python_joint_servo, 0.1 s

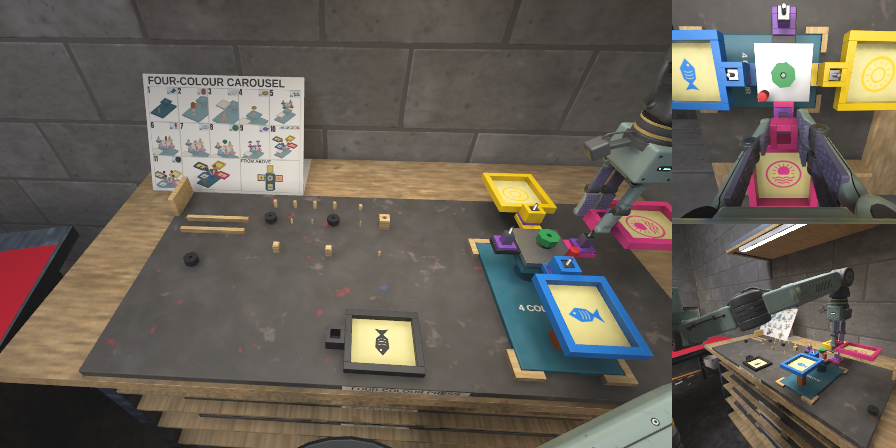R joints 76 106 -82 64 -79 104 -100, 684 -414 187, 0 0 -100, 100 1 0, 31. Torso joints 618. Base. Camera 239 5 553, 73 5 -68, 7 -100 0
arm.servo_j([1.322, 1.846, -1.426, 1.123, -1.379, 1.813, -1.737])
arm.gripper.move(0.031)
torso.move(0.618)
base.move(0.000, 0.000, 0.000)

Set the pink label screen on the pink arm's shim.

arm.servo_j([1.323, 1.844, -1.427, 1.128, -1.380, 1.810, -1.734])
arm.gripper.move(0.000)
